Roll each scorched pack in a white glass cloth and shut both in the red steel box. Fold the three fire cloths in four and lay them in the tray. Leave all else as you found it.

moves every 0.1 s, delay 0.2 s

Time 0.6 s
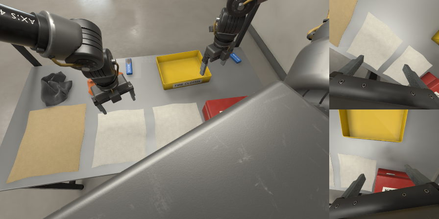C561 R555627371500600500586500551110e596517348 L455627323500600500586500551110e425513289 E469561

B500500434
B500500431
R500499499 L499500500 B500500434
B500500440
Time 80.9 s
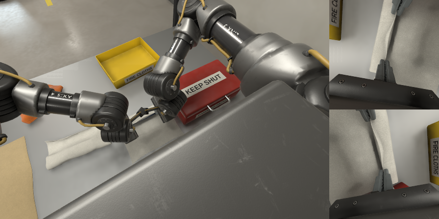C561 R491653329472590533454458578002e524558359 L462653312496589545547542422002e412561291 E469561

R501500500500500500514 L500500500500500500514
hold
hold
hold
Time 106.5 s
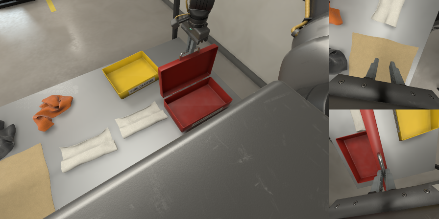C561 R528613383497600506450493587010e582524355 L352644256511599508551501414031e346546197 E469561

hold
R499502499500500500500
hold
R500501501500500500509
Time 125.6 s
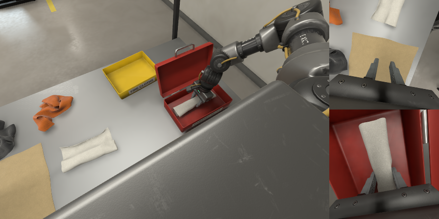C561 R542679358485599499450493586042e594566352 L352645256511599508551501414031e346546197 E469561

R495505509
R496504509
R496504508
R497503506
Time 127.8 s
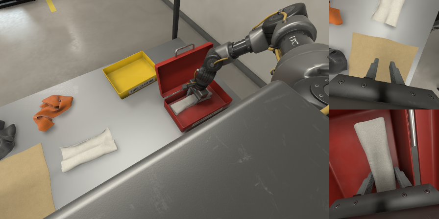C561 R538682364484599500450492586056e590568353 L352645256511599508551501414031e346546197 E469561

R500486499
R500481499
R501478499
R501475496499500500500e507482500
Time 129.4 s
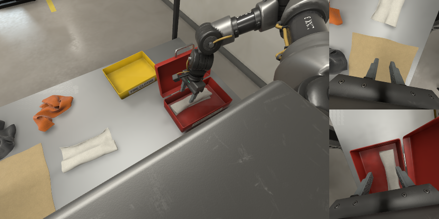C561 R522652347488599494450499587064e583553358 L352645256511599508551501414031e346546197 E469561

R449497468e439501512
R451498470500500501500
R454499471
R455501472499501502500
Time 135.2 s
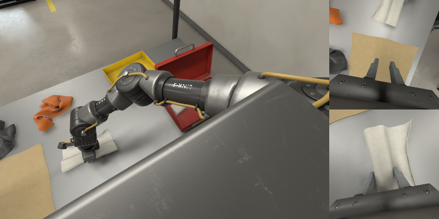C561 R409684286469594487459499591051e481587316 L352645256512599508551501414031e346546197 E469561

R500500500500500500495
hold
R500499500500500500495
hold
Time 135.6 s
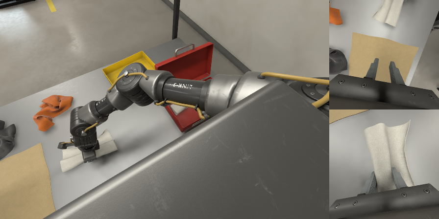C561 R409684286469594487459499591042e481587316 L352645256512599508551501414031e346546197 E469561

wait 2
R500500500500500500495
hold
R501500500500500500504
hold
R500499500
R500497500
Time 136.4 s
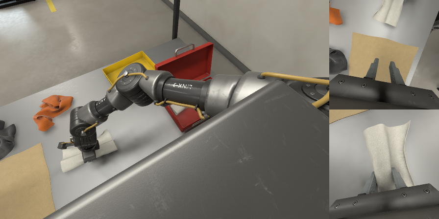C561 R409684286469594487459499591041e481587316 L352645256512599508551501414031e346546197 E469561

R501495499
R502490499
R503486500
R505482501
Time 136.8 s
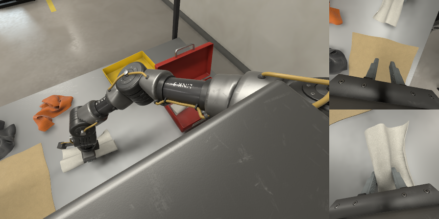C561 R410682286469594487459499591041e481587317 L352645256512599508551501414031e346546197 E469561

R507481500
R508481500
R508480501
R510480501
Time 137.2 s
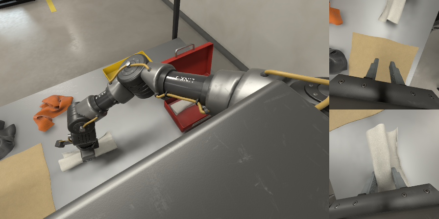C561 R412675286469594487459499591041e482583322 L352645256512599508551501414031e346546197 E469561

R512480502499499500500
R514480502499498500500
R517480504500497500500
R520479504500497500500
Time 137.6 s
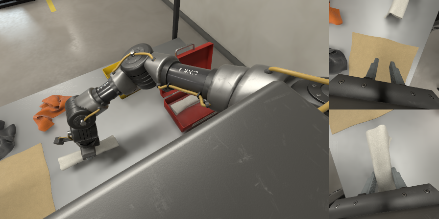C561 R417667287469594486458500591041e486579328 L352645256512599508551501414031e346546197 E469561

R524480506500497500500
R527479507500498500500
R531479508500498500500
R533478509500497500500
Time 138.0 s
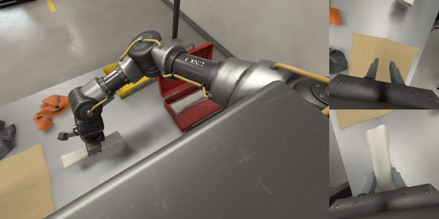C561 R425660289469594485455499589041e491574336 L352645256512599508551501414031e346546197 E469561

R535479510500497499500
R535478510500497499500e523482522
R535480509e524483521
R528485507499498500500e520488515
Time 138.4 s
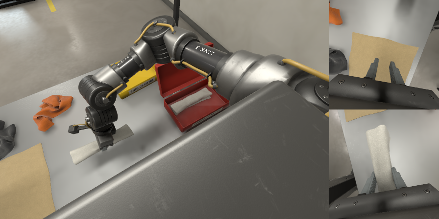C561 R437652292470594485452499588041e498570343 L352645256512599508551501414031e346546197 E469561

R520490505e515493510
R510494503500499500500e507495505
Re502497502
hold
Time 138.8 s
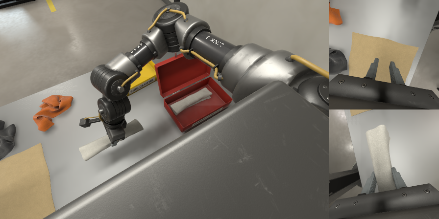C561 R447646295470594483450500587041e507564350 L352645256511599508551501414031e346546197 E469561

hold
hold
hold
hold
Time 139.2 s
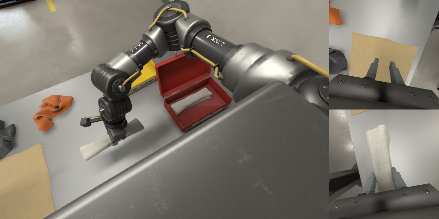C561 R447646295470594484450499587041e507564350 L352645256512599508551501414031e346546197 E469561

R506499503
R512498506
R523496511
R532494515
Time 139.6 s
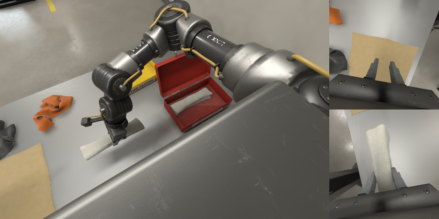C561 R449646296470594484450499587041e509564351 L352645256512599508551501414031e346546197 E469561

R539494518
R541494519e542493517
R542494519e545492516
R541494519e547493514
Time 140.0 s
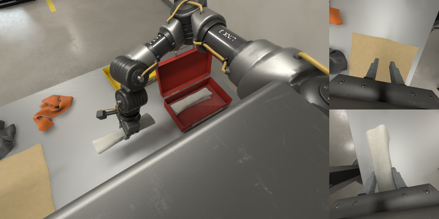C561 R463644302470594484450499587041e523563357 L352645256512599508551501414031e346546197 E469561

R541495519e549493512
R541496519
R542497519
R542497519
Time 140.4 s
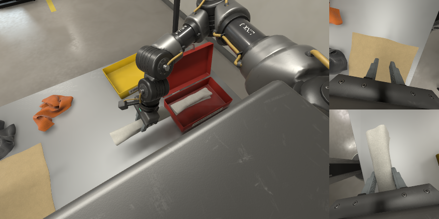C561 R479642310470594484450499587041e542560362 L352645256512599508551501414031e346546197 E469561

R542498519
R542498519
R541499519
R542499520e557492489
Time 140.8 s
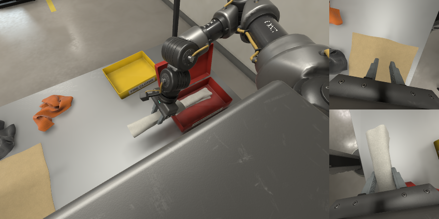C561 R493641316470594483450499587041e559559363 L352644256512599508551501414031e346546197 E469561

R544500520e557491485
R546500521
R549501522
R550500523
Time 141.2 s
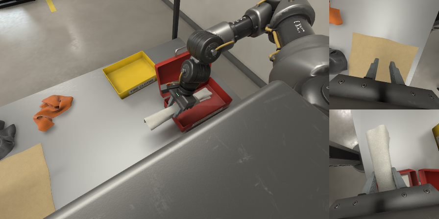C561 R510642324470594483450499587041e582557358 L352645256512599508551501414031e346546197 E469561

R550501522500500499500
R547502521
R543503520
R539503519
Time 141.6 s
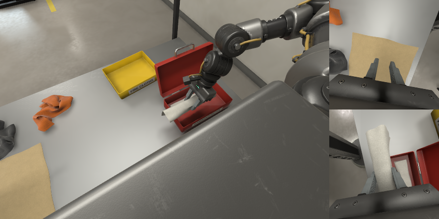C561 R531642333470594483450500587041e609554345 L352644256511599508551501414031e346546197 E469561

R532503515
R526504512
R520509509499500499500
R515514508498500499500
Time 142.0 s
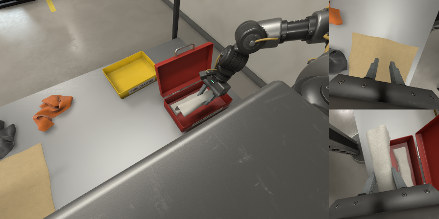C561 R544643339470594483450500587041e618553337 L352644256512599508551501414031e346546197 E469561

R511521506498500498500
R508525504498500498500e493503507
R506526502
R502523502499500499500
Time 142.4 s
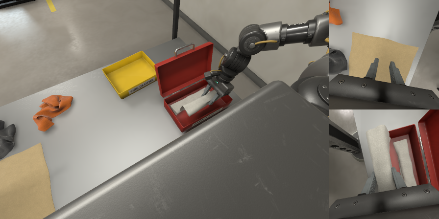C561 R550651342472594480450503587041e619555336 L352644256511599508551501414031e346546197 E469561

R501522500
R500521500
R500521499
R500520500
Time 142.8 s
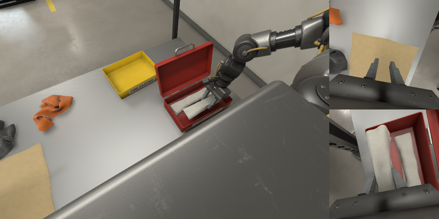C561 R551661342473594479450505586041e615557339 L352644256511599508551501414031e346546197 E469561

R500517500
R500515501
R498513503
R496512506
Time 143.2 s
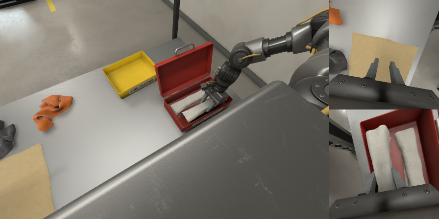C561 R551668343473594479450505586041e612561341 L352644256511599508551501414031e346546197 E469561

R494510509
R493509511
R494509511
R494509509501500501500
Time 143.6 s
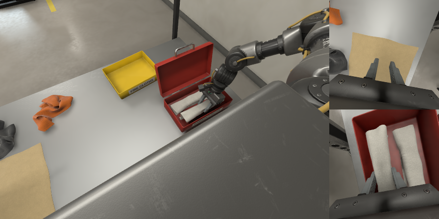C561 R549673346473594479450505587041e608564344 L352644256511599508551501414031e346546197 E469561

R495509508502500501500
R496510508502500502500
R496510506503500502500
R497510505
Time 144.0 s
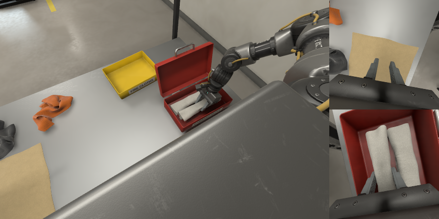C561 R546677349472594481450503587041e605566345 L352644256511599508551501414031e346546197 E469561

R499509502 L500500500
R500508501501500501500
R500506499
R501505498
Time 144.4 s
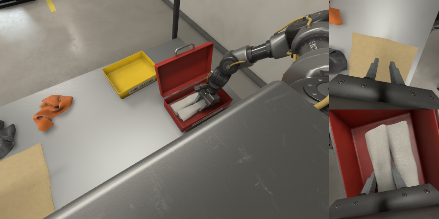C561 R546680351470594483450500587041e604568345 L352644256511599508551501414031e346546197 E469561

hold
R501503499
hold
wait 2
R501503500500500500512
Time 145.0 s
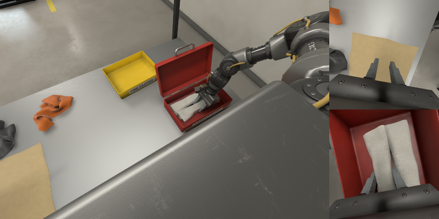C561 R546681351470594484450499587041e604569346 L352644256512599508551501414031e346546198 E469561

hold
hold
hold
hold
hold
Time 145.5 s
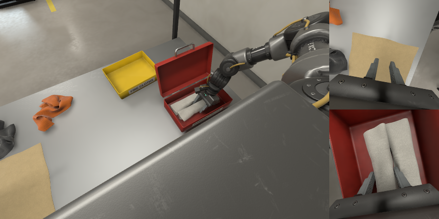C561 R546682350470594484450499587053e604569345 L352644256511599508551501414031e346546197 E469561

R500499500
R500498500
R501494501
R502489501
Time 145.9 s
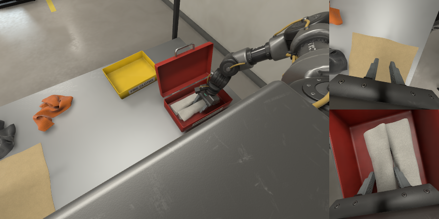C561 R546681351470594484450499587053e604569345 L352644256511599508551501414031e346546197 E469561

R502484501
R502481500500500499497
R501477501
R500473501501500497496e506483499
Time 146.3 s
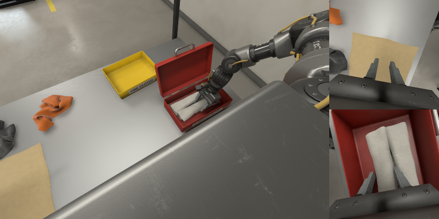C561 R547676351470594484450499587053e607566344 L352644256511599508551501414031e346546197 E469561

R500466502502500496500
R499460502503500495500
R499454503503500494500
R498451504503500494495
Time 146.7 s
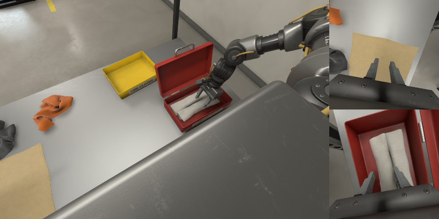C561 R547663351474596486450499587049e610559343 L352645256511599508551501414031e346546197 E469561

R497451506503500494500
R497452507504500494497
R494451510505500494500
R492450513506500495500
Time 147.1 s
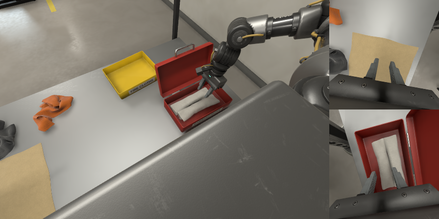C561 R546644354482598491450499587041e611552343 L352645256511599508551501414031e346546198 E469561

R488450516507500495500e484474511 Le500500499
R487452519507500494495e478466514
R485455522507501494500e474459514
R484460525506501494497e472456512
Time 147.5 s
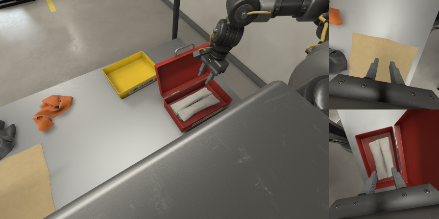C561 R542625360489599501450494586036e606542347 L352645256511599508551501414031e346546197 E469561

R483465529505500496500e470457509
R481471534503500497500e470466509
R478476539e468477510
R476482542501500499497e466484511
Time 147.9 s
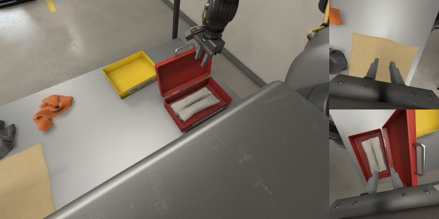C561 R535610371495600507450491586033e595526351 L352645256512599508551501414031e346546197 E469561

R477488539
R480495533500500500500
R484500525
R487503520
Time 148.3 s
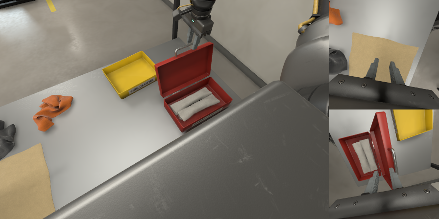C561 R527605386496600508450491586030e582522355 L352645256511599508551501414031e346546197 E469561

R492505513
R495505508
hold
hold
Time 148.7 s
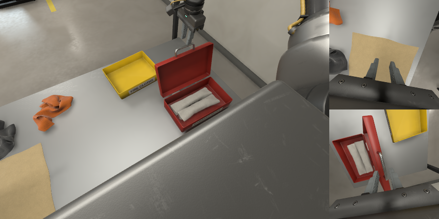C561 R523607392496600507450491586030e576523357 L352645256511599508551501414031e346546197 E469561

hold
hold
hold
R500502500
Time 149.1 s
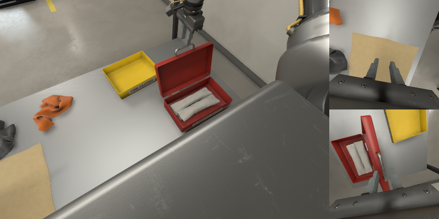C561 R523607392496600508450491586030e576523357 L352644256511599508551501414031e346546197 E469561

R500504500500500500497
R500508500
R501511500
R501513500
R501514499
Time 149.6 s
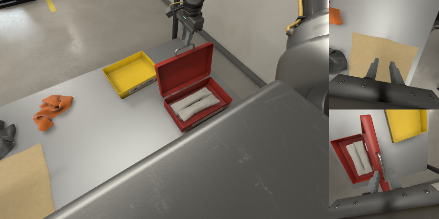C561 R522609392496600508450491586027e576524358 L352645256512599508551501414031e346546197 E469561

R500514499
R500513499
R500510500500500500497
R500506500
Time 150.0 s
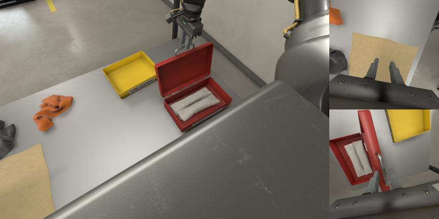C561 R523614392496600508450491586027e576527358 L352644256511599508551501414031e346546197 E469561

hold
hold
hold
R500500500
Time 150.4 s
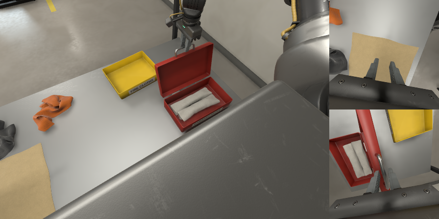C561 R523617392496600508450491586024e576528358 L352645256511599508551501414031e346546197 E469561

hold
hold
R500500500500500500493
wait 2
R500500500500500500493
hold
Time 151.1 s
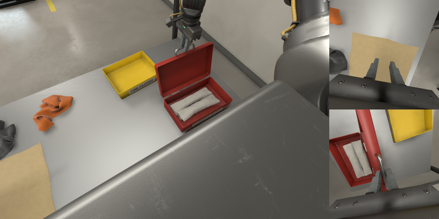C561 R523617392496600508450491586017e576528359 L352645256511599508551501414031e346546197 E469561

R500500500500500500497
hold
R500500500500500500497
R500500500500500500497
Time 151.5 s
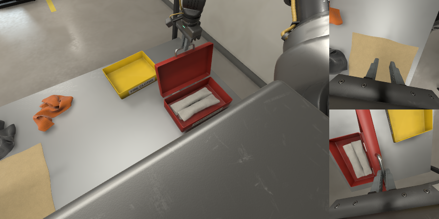C561 R523617392496600508450491586010e576528359 L352644256511599508551501414031e346546197 E469561

R500500500500500500497
R500500500500500500497
R500500500500500500497
R500500500500500500497
R500500499500500500497
R501499498500500500497
R503498495
R506497490
R509495485499500499500
R511495481498500499500e512493495
R513496478497500499500
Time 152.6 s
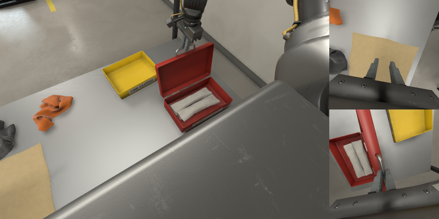C561 R524616390495600508451491586010e579528357 L352645256512599508551501414031e346546197 E469561

R515497474497500498500
R517497472497500498500
R517499471496500498500
R517501471496500498500
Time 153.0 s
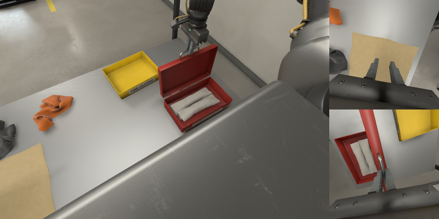C561 R528614383497600506450493587010e583526356 L352645256512599508551501414031e346546197 E469561

R517503472496500498500
R516504472496500498500
R516505472496500498500
R516507473496500498500
